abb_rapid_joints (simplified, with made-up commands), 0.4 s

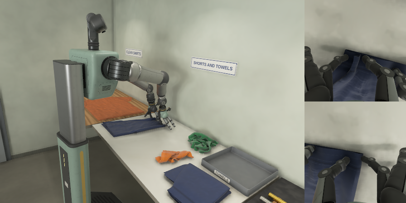R joints 80 4 -127 54 -43 3 -123, 664 -70 21, 22 5 -97, 4 -100 -5, 28, tips 0 -23 145, 23 102 129, 0 22 147, -23 100 131. L joints 76 0 -123 39 -46 6 -130, 696 73 20, 23 -4 -97, 0 -100 5, 34, tips 0 27 145, 23 -103 129, 0 -25 146, -23 -101 130. Torso joints 845. Base. Camera -564 -1098 722, 69 66 -30, 70 -71 5
T_ROB_R: MoveAbsJ [80.2,4.3,-126.8,54.1,-43.4,2.9,-123.5], v10, fine, tool0;
T_ROB_R: g_MoveTo 27.6;
T_ROB_R: Set_thumb [0.0,-23.2,144.8];
T_ROB_R: Set_index [23.0,102.3,129.3];
T_ROB_R: Set_middle [0.0,22.1,146.7];
T_ROB_R: Set_ring [-23.0,100.2,131.4];
T_ROB_L: MoveAbsJ [76.1,0.0,-122.9,39.1,-46.4,6.5,-130.2], v10, fine, tool0;
T_ROB_L: g_MoveTo 33.9;
T_ROB_L: Set_thumb [0.0,26.6,144.7];
T_ROB_L: Set_index [23.0,-102.8,128.8];
T_ROB_L: Set_middle [0.0,-25.0,146.3];
T_ROB_L: Set_ring [-23.0,-101.4,130.3];
Set_torso [845.2];
Set_base [0.0,0.0,0.0];

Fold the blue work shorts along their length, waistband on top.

T_ROB_R: MoveAbsJ [79.8,3.9,-127.0,53.2,-43.3,3.1,-123.6], v10, fine, tool0;
T_ROB_R: g_MoveTo 8.2;
T_ROB_R: Set_thumb [0.0,-14.1,142.7];
T_ROB_R: Set_index [23.0,96.3,134.3];
T_ROB_R: Set_middle [0.0,7.8,142.6];
T_ROB_R: Set_ring [-23.0,98.1,133.5];
T_ROB_L: MoveAbsJ [75.4,-1.1,-123.4,37.1,-46.3,7.2,-130.4], v20, fine, tool0;
T_ROB_L: g_MoveTo 12.3;
T_ROB_L: Set_thumb [0.0,15.5,141.7];
T_ROB_L: Set_index [23.0,-96.8,133.8];
T_ROB_L: Set_middle [0.0,-8.8,141.3];
T_ROB_L: Set_ring [-23.0,-98.3,132.4];
Set_base [0.1,-0.1,0.0];
